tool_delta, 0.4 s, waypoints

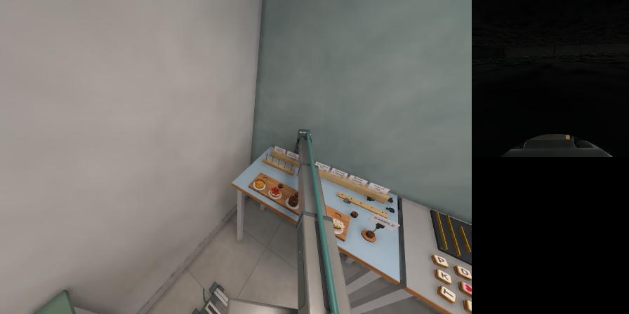R 485 768 968, 10 99 14, 79 0 -62, 29. Base. Camera 795, 0 62 78, 100 0 0

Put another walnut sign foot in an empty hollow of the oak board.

R503497397500500500492 B500500500
